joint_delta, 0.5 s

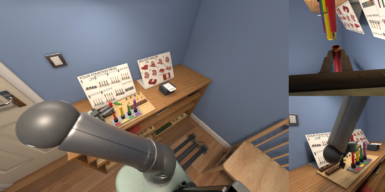R joints -57 39 -18 116 -60 92 -28, 436 88 193, 26 -97 -1, 97 26 0, 17. Torso joints 477. Base. Camera 1 107 690, 59 -37 -71, -53 -85 0

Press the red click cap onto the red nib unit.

R498511502495505506506492 B500500500
